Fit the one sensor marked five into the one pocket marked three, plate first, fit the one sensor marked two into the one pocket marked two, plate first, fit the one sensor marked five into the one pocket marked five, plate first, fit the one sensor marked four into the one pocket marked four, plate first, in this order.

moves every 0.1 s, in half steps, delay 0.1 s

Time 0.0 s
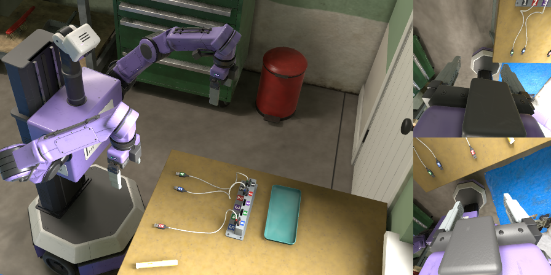C547 R461792485500600500457500410094e387777480 L529786568500600500457500410094e473775612

hold
R500496500 L500496500
R500486500e500488500 L500486500e500488500
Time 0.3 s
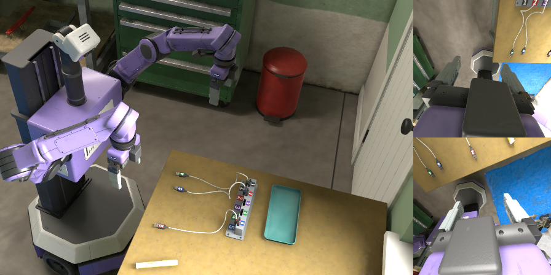C547 R461792485500600500457500410094e387777480 L529786568500600500457500410094e473775612

R500472500e500472500 L500472500e499472501
R500458500e499458499 L500456500e499454501
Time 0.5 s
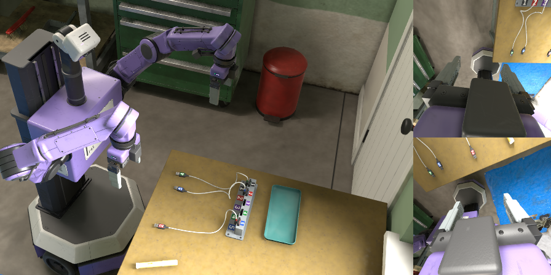C547 R461790485500600500457500410094e387775480 L529784568500600500457500410094e473774612

R499444501e500446503 L500444500e504452496
R499434501e502438510 L500432500e505452491
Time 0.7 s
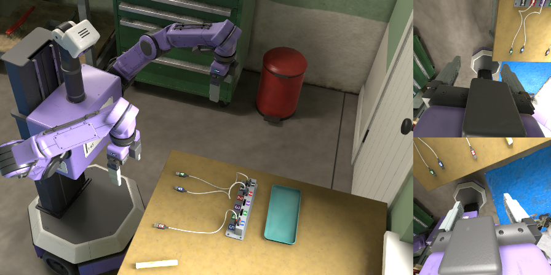C547 R461785485500600500457500410094e387770480 L529780568500600500457500410094e474769612

R500436500e502438507 L500436500e504450493
R500438500e502440504 L500438500e501446496
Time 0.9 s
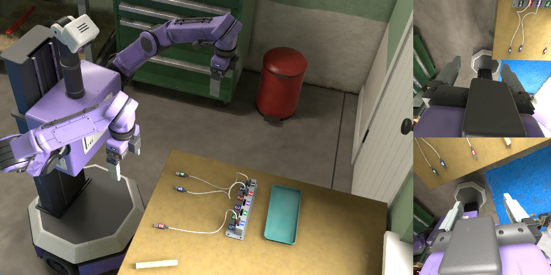C547 R461779485500600500457500410094e387765481 L529774568501600500457500410094e474765611

R500440500e500442503 L500440500e500444500
R500442500e500444500 L501442499e500444500
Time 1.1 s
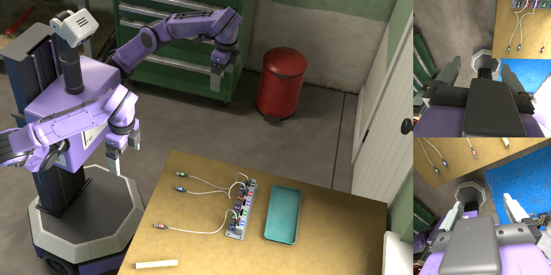C547 R461774485500600500457500410094e387760481 L529769568501600500457500410094e474760611

R500442500e501442501 L500440500e500444500
R500444500e500444497 L500444500e501444501
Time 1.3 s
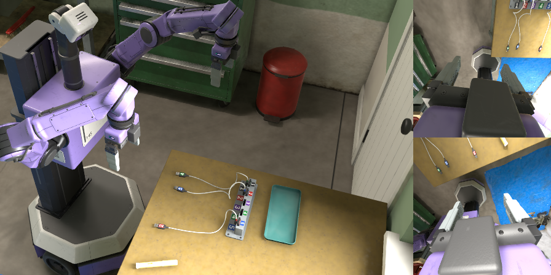C547 R461769485500600500457500410094e387755481 L529764568501600500457500410094e474755611

R500444500e500444500 L500444500e501444501
R500444500e500444500 L500442500e501444501
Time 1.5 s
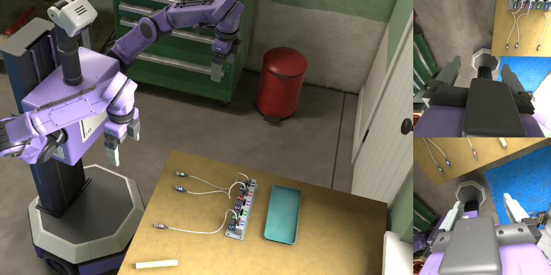C547 R461764485500600500457500410094e387750481 L529759568500600500457500410094e474750611

R500444500e500444500 L501442501e500444500
R500444500e500444500 L500442500e500444500
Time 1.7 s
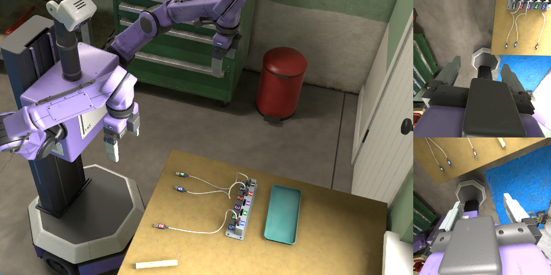C547 R461759485500600500457500410094e387745481 L529754568500600500457500410094e474745611

R499448501e500448494 L500448500e500442503
R500460500e498458490 L500460500e493442507
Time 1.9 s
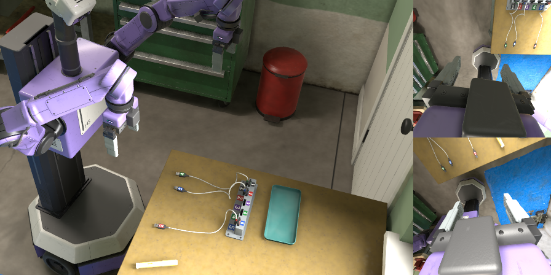C547 R461755485500600500457500410094e387740481 L529749568500600500457500410094e474740611

R500474500e500472492 L500474500e493458507
L500488500
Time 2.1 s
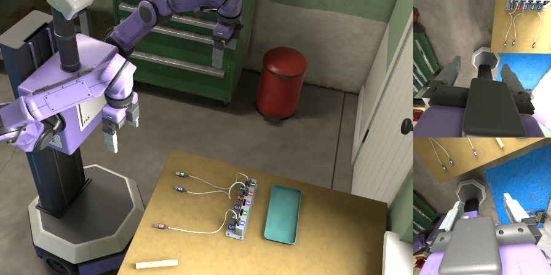C547 R461752485500600500457500410094e387737480 L529746568500600500457500410094e473736612

hold
hold
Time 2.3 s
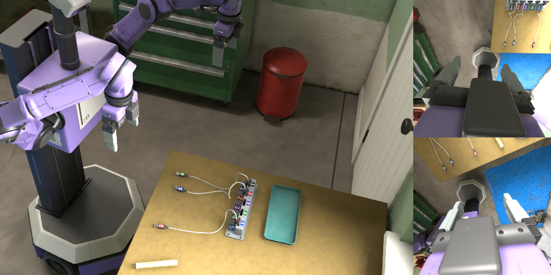C547 R461752485500600500457500410094e387737480 L529746568500600500457500410094e473735612

hold
R506504503
R517510505
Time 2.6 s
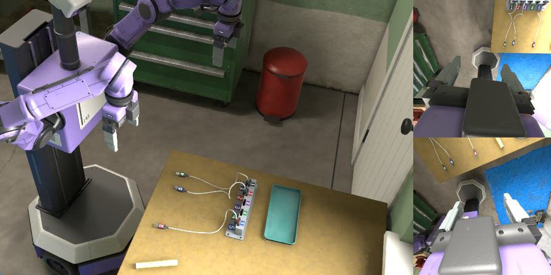C547 R461752485500600500457500410094e387737480 L529746568500600500457500410094e473735612

R536524508500498497500
R554534512498498496489
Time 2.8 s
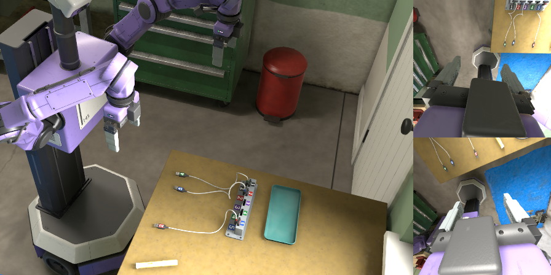C547 R463753486500600500457500410094e389737479 L529746568500600500457500410094e473735612

R576550518498498493500
R593560522497496492492
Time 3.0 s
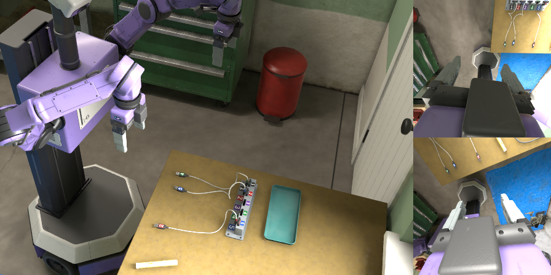C547 R469757487502600499458500409083e393739478 L529746568500600500457500410094e473735612

R607568525497494489500e577536484
R614572526495494487491e582538488
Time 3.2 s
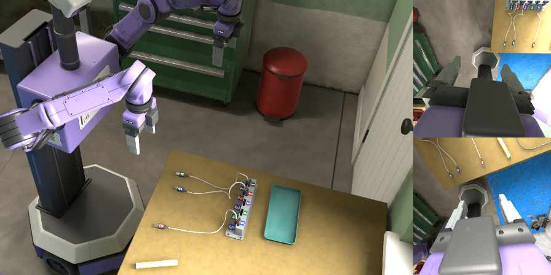C547 R475761489503600499459500409074e396740477 L529746568500600500457500410094e473735612

R617574526495494485500e582540493
R617574526495494485490e578538501 L500500500
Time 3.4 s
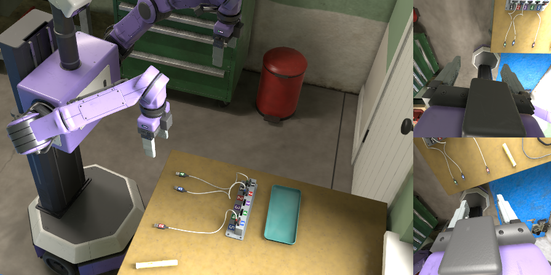C547 R488769491508600497461500408065e407745476 L529746568500600500457500410094e473735613

R616574527495494482500e577538508
R616574527495492482491e576540512
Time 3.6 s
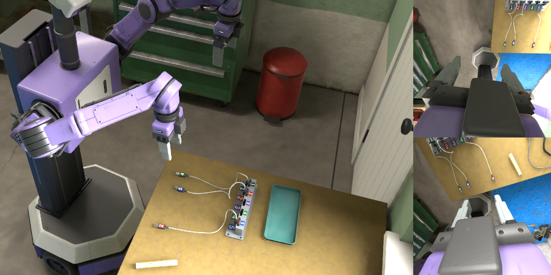C547 R498775493512599496463500407055e414748477 L529746568500600500457500410094e473735612

R619574527495492482500e576540518
R619574527494492483491e576542523
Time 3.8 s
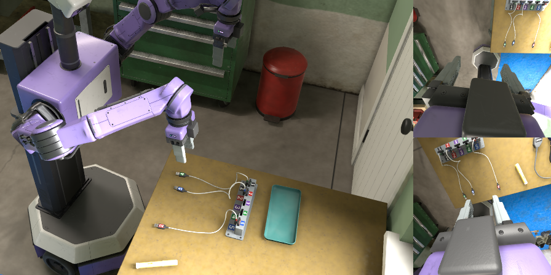C547 R507782496517598495465501406046e420751478 L529746568500600500457500410094e473735612

R619574527494492483500e575542530
R617574526495492482492e575546536
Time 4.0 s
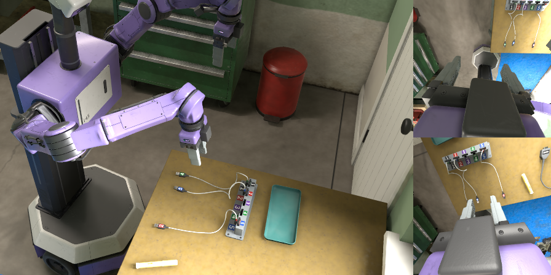C547 R518788498521598493467500406038e427755481 L529746568500600500457500410094e473735613

R617574526495494482500e574548543
R617574526494494483500e573552553
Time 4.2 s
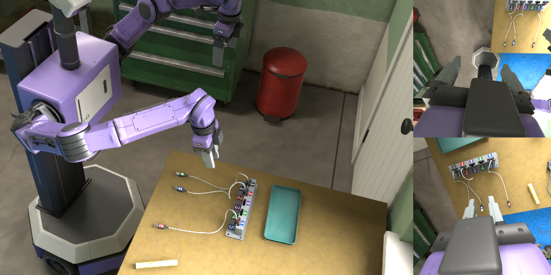C547 R528794500525596493469501405030e434759485 L529746568500600500457500410094e473735612

R614576526495494485500
R610580527495494485500
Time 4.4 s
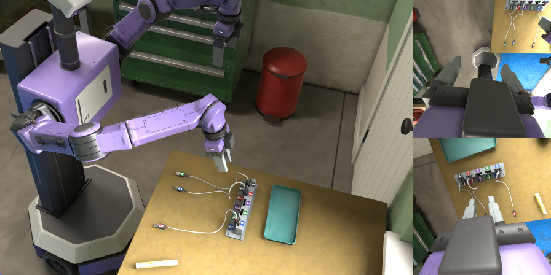C547 R537801502529595491471500404030e441763490 L529746568500600500457500410094e473735612

R600590524497496486500
R587598520495496487500
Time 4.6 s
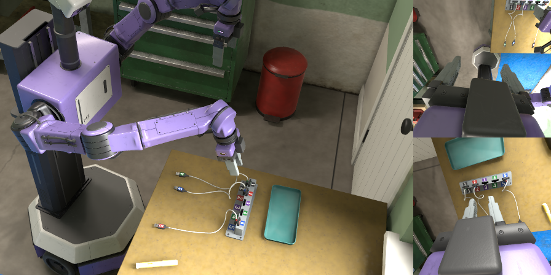C547 R546808505532594491472501404030e446769496 L529746568500600500457500410094e473735612

R566598514
R547590511
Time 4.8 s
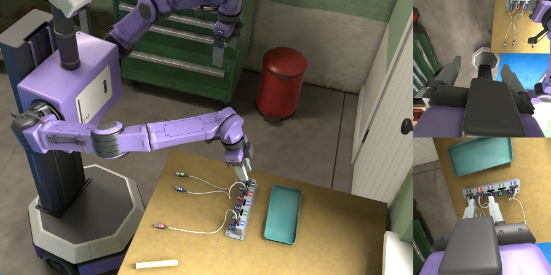C547 R553817506535593491473500404030e451774502 L529746568500600500457500410094e473735612

R527572506
R514556502
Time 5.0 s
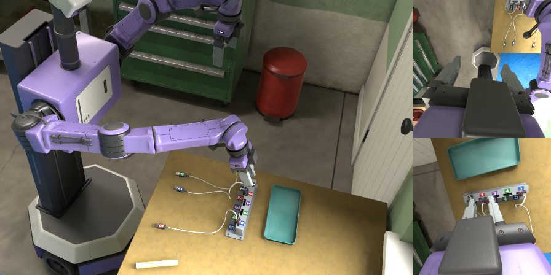C547 R556824507535593490473500404030e453778505 L529746568500600500457500410094e473735612

R506540500
R503528500
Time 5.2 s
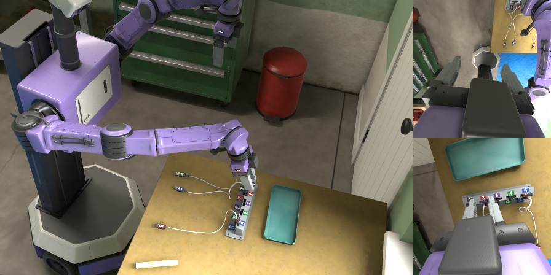C547 R556828507536593490473500404030e453780505 L529746568500600500457500410094e473735612

R501516499
hold
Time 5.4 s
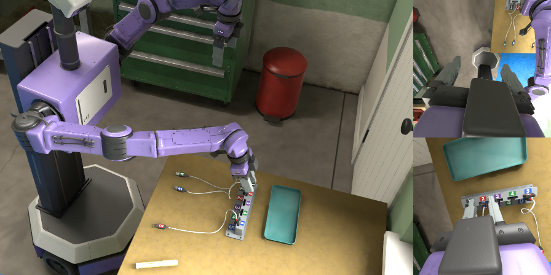C547 R556830507536593490473500404030e453780505 L529746568500600500457500410094e473735612

R500502500
hold
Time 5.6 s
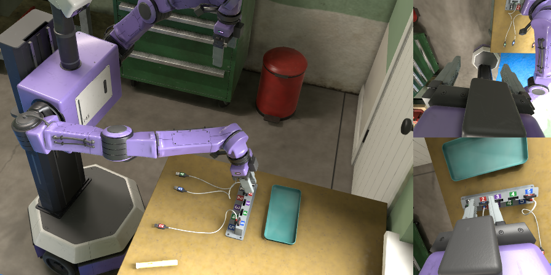C547 R557830507536593490473500404030e453781505 L529746568500600500457500410094e473735612

hold
R500504500
R500508500
R500514500
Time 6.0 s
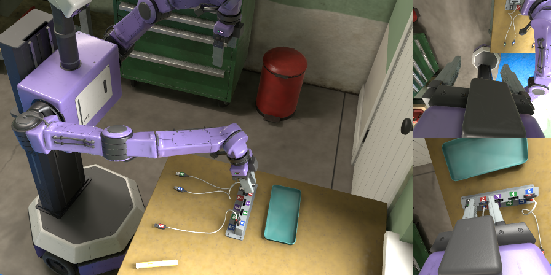C547 R557831507536593490473500404030e453781505 L529746568500600500457500410094e473735612

R500518500e497514492
R500520500
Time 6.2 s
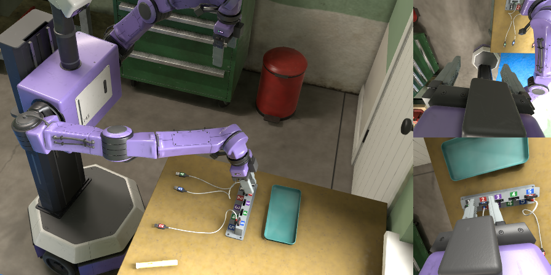C547 R557832507536593490473500404030e453782504 L529746568500600500457500410094e473735612

R500522500
R500520500
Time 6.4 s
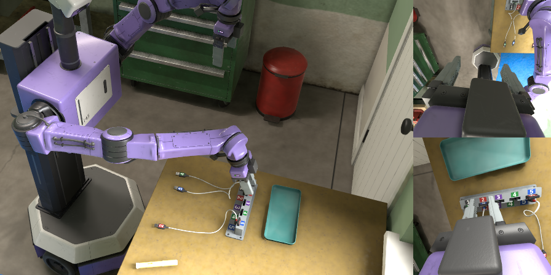C547 R557833507536593490473500404030e453783504 L529746568500600500457500410094e473735612

R500518500
hold
